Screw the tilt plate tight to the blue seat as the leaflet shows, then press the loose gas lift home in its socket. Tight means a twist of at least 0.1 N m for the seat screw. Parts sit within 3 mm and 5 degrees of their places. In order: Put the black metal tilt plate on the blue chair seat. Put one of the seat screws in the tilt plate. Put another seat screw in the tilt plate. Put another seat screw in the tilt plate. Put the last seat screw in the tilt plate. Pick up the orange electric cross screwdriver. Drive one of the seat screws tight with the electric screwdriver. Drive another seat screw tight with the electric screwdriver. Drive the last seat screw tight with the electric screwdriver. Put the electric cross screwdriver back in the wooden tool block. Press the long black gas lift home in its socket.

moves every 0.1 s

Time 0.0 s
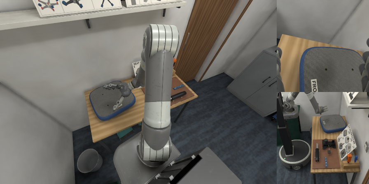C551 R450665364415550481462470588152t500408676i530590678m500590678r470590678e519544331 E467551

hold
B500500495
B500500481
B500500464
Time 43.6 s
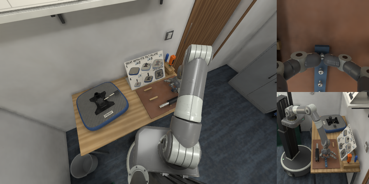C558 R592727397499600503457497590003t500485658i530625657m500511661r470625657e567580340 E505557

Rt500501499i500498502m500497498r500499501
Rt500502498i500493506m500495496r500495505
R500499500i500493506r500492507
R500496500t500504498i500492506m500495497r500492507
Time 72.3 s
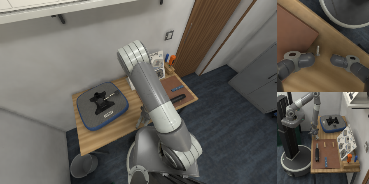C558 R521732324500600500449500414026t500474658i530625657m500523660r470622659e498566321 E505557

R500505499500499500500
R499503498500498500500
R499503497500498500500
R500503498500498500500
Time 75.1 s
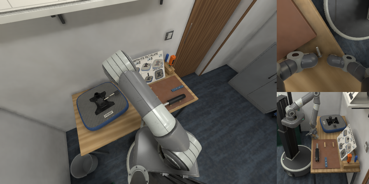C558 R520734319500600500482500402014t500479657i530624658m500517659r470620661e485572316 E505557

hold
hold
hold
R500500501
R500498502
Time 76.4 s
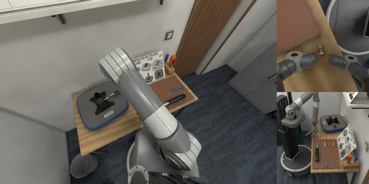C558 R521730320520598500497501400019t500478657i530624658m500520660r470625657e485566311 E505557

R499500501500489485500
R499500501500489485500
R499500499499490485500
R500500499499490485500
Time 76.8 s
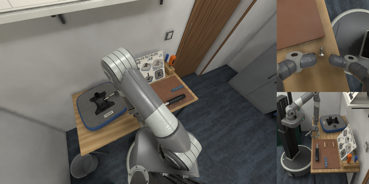C558 R521729320541591504513499401019t500478657i530624658m500520660r470625657e486568313 E505557

R500500499500490486500
R499500499500492488500
R500500499500494491500
hold
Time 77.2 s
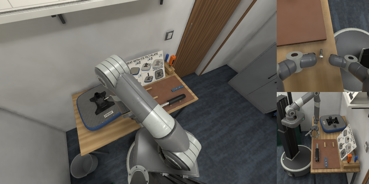C558 R521729320556582510525495403019t500478657i530624658m500520660r470625657e479573310 E505557

R500500500
hold
hold
R500503500
R499507500
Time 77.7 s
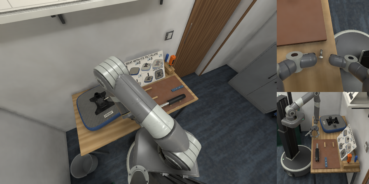C558 R521730320556582510525495403019t500478657i530624658m500520660r470625657e478574310 E505557

R499509500500500499500
R499510500
R500507500
R500504500
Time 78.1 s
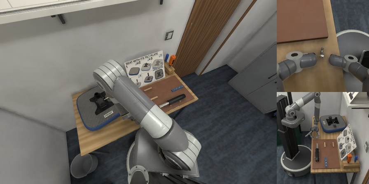C558 R521734320557581510525494403019t500478657i530624658m500520660r470625657e476579311 E505557

R500502500
hold
Rt500505501m500496500
Rm500495500
Rt500505501m500495500
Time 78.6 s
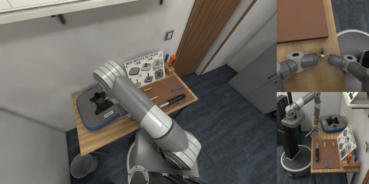C558 R521734320557581510525495403014t500480658i530624658m500518660r470625657e476579311 E505557

Rt500504500m500495500
Rt500503500m500495500
Rt500503500m500495500
Rt500503500m500495500
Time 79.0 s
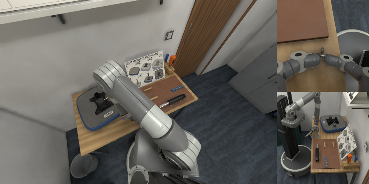C558 R521734320557581510525495403004t500484658i530624658m500512660r470625657e476579311 E505557

Rt500504500m500495500
Rt500500499i500501499m500498498
Rt500502498i500498502m500495497r500497503
Ri500494505r500492506
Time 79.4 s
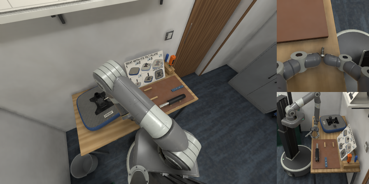C558 R521734320557581510525495403003t500484658i530623659m500511660r470624658e476579311 E505557

R501499500i500492506r500491507
R501497500i500493506m500494497r500492506
R500494501m500496498r500492506
R499492501t500502499i500502498r500492505
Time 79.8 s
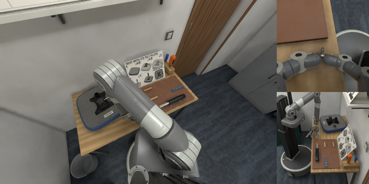C558 R521733320557581510525494403003t500484658i530613667m500511660r470614666e476577311 E505557

R499493503i500503498r500495503
R498494504i500502499
Ri500499501r500501499
R500499501i500501499
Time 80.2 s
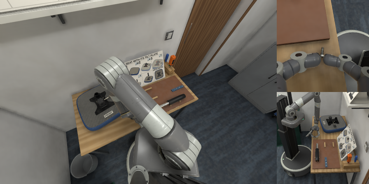C558 R520730321557581510525494403003t500484658i530615665m500511660r470609669e478575311 E505557

hold
R500500500
hold
R500498500
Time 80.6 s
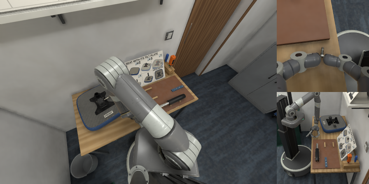C558 R520730321557581510525494403003t500484658i530613667m500511660r470609668e478575311 E505557

R500497501500500501500
R500496503499499504500
R500495506497498508500
R500497509496497512500
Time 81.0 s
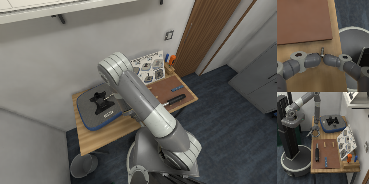C558 R520728323550586509528494404003t500484658i530613667m500511660r470610668e482571312 E505557

R500499511495496515500
R500500511494495516500
R500500512494495517500
R500500512494495517500t500503499i500503498r500499501
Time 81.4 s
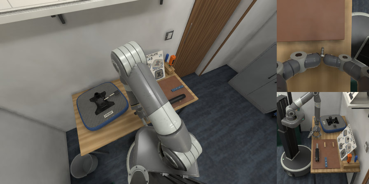C558 R519729328527596504537494407003t500484658i530613667m500511660r470609668e494564317 E505557

R500500512495496516500i500502499m500496498r500498502
R500501511495496514500i500500499m500495497r500496503
R500502509496497512500t500504498i500498501r500494504
R501502508497498510500
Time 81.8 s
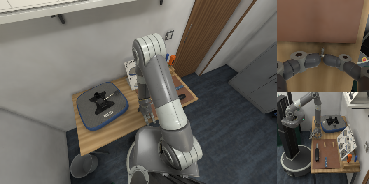C558 R518729332508600499543495410003t500484658i530609670m500511660r470605671e511562325 E505557

R500504505498498507500t500503498m500496498r500496502
R500505504499499505500r500499500
R500504501i500507495m500497499r500503498
R500502500i500508494r500505497
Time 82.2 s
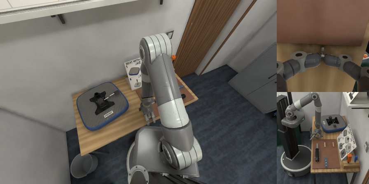C558 R518731334502600497544497410003t500484658i530608670m500511660r470604671e517563329 E505557

Rt500502499i500508494r500505497
Ri500507495r500504498
hold
hold
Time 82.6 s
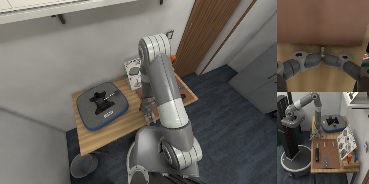C558 R518731334502600497544497410003t500484658i530615666m500511661r470609669e516564329 E505557

R501500500
R502500501
R503500501r500501499
R504500502
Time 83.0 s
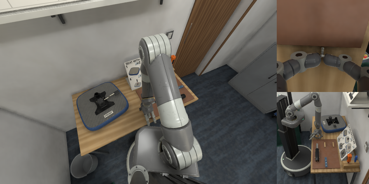C558 R519731334502600497544497410003t500484658i530616665m500511661r470610668e516564329 E505557

R504499501
R503498501
R503497501
R503498502
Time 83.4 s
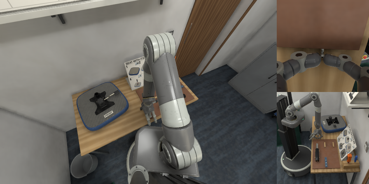C558 R521730335502600497544497410003t500484658i530616665m500511660r470610668e520563330 E505557

R503498502
R503498502e516499503
R504499501e512500502
R503499501e508500502
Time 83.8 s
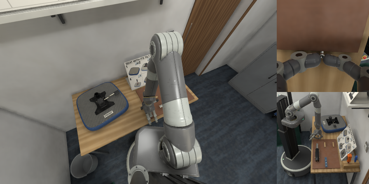C558 R522730336502600497544497410003t500484658i530616665m500510660r470610668e527562331 E505557

R502498500e508499501
R500496500e509497500
R499493499e514494498
R499489500e519492496
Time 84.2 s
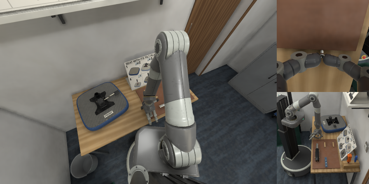C558 R522727335502600497544497410003t500484658i530616664m500510660r470610668e531561331 E505557

R499489500e518492496
R500492500e514494497
R500496500e508497498
Re504499499
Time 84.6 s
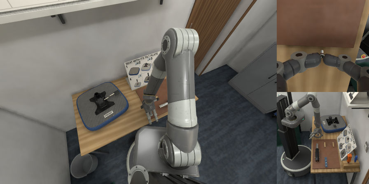C558 R522724336502600497544497410003t500484658i530616664m500510660r470610668e537558329 E505557

hold
hold
R499496499
R498491499500502500500
R493487498500506500500
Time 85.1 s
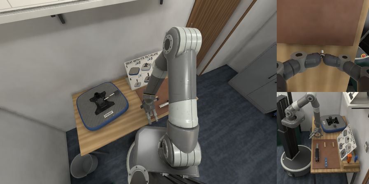C558 R521722335502600497543497410003t500484658i530616664m500510660r470610668e539556328 E505557

R488486496500509500500
R482487495500513500500
R478489493501516501500
R476490493501518501500t500503499m500496498r500499501
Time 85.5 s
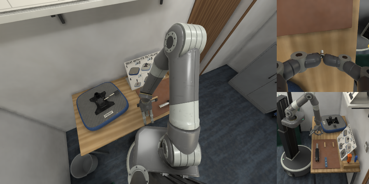C558 R514716333501600498524498403003t500484658i530616664m500510660r470610668e536552323 E505557

R475491492500518500500i500499500r500498501
R475491493500518500500t500503498i500498501m500495497r500496502
R475491492501519501500t500504498i500498502r500495503
R475491492501519501500i500493505r500494503
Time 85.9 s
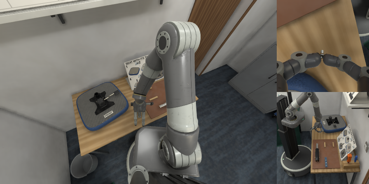C558 R503712330500600499495499400003t500485658i530614666m500510660r470607670e529549319 E505557

R475491492501518501500i500492505r500495503
R475492493501518501500i500495503m500494497r500496503
R475492493500518501500i500496502r500497502
R475491492500518501500i500495502
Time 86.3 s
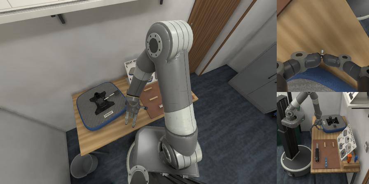C558 R492708327499600500467500406002t500485658i530607670m500510660r470602673e522546314 E505557

R476491492501518500500
R475492493501518500500i500495503
R474493494500518501500
R474495495500518501500
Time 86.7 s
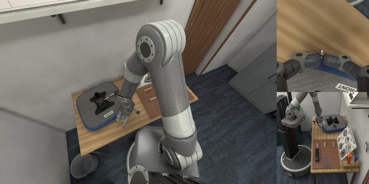C558 R480705324498600502442501419002t500485658i530601673m500510660r470600674e515544308 E505557

R474497496501518501500
R472499497501518501500e477502488
R473500498500519500500e477503490
R473500499501519500500e479504491
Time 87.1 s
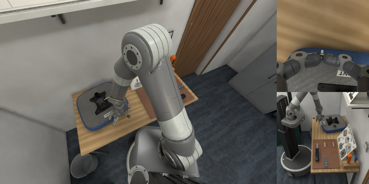C558 R468704322499600503421501439002t500485658i530600674m500510660r470600674e506545303 E505557

R473500498501518501500
R472499498501518501500
R473499498501518501500
R473500498501518501500
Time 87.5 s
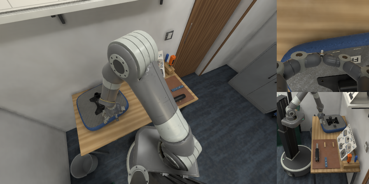C558 R456704321499600505407501464002t500485658i530600674m500510660r470600674e497547299 E505557

R473500498501518500500
R472500499501518500500
R473500498501518501500
R473500498501518501500
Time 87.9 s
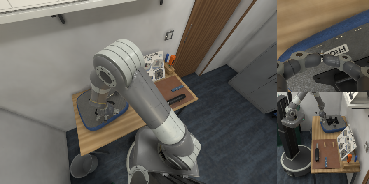C558 R444704321500600506400501493002t500485658i530600674m500510660r470600674e489550295 E505557

R473499498501518501500
R473500498501519501500
R472500499501519501500
R473500501501518501500
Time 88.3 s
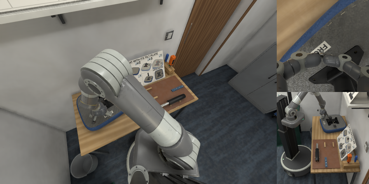C558 R431704320501600507402500522002t500485658i530600674m500510660r470600674e482554291 E505557

R475499504501518501500
R476500508501518501500
R477500512501518501500
R479501514501517500500
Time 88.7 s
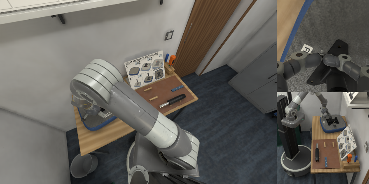C558 R420704323503600508413499549002t500485658i530600674m500510660r470600674e475560289 E505557

R482502514501516501500
R486505511501512501500
R491507508501508501500
R495506504500504501500
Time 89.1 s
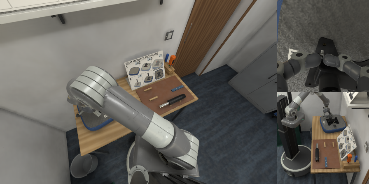C558 R414707328504600508424498565002t500485658i530600674m500510660r470600674e470566289 E505557

R498505502500501500500
Rt500503498i500502499m500496498r500502499
Ri500505497m500497499r500505497
Ri500507496r500507496
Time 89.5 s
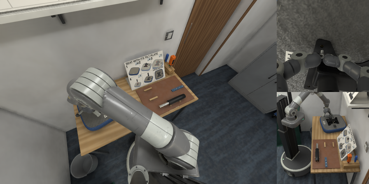C558 R413708329504600508424498566003t500485658i530602673m500511660r470602673e470567289 E505557

Ri500507496r500507496
Ri500505497r500505497
R500502500500501500500
R500505499
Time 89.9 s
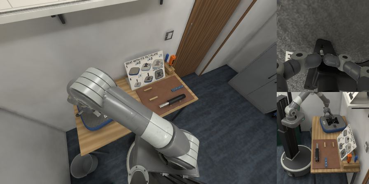C558 R413708329504600508425498566003t500485658i530608669m500511661r470609669e469568289 E505557

R500507499t500502499i500502499m500496498r500501499
R499508499
R499508500
R500507500
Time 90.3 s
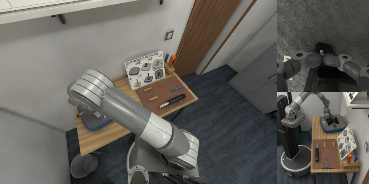C558 R413712329504600508425498566003t500485658i530611668m500511661r470609668e468570290 E505557

R501505500i500501499r500501500
R501503500
hold
Ri500499500
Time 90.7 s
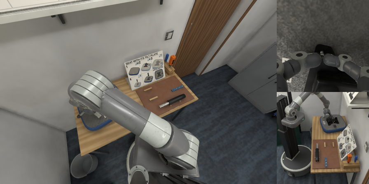C558 R413713329504600508425498566003t500485658i530611667m500511661r470611668e467571290 E505557

R500500500
hold
hold
R500500500
R500501500
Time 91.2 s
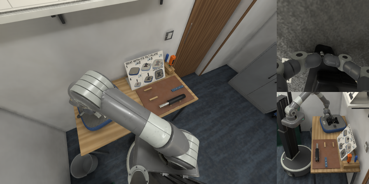C558 R413713329504600508425498566003t500485658i530610668m500511661r470610668e467571290 E505557

R500502500
Rt500501499m500497498
Rt500501500m500499500
Rt500499500m500501500
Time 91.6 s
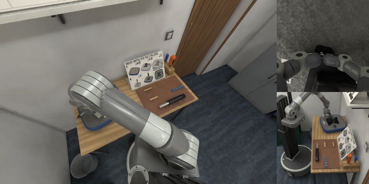C558 R413714329504600508425498566003t500485658i530610668m500511661r470610668e467572290 E505557

Rt500498500m500503500
Rt500496500m500504500
Rt500494500i500504497m500507500r500504497
Rt500496500i500509494r500509493
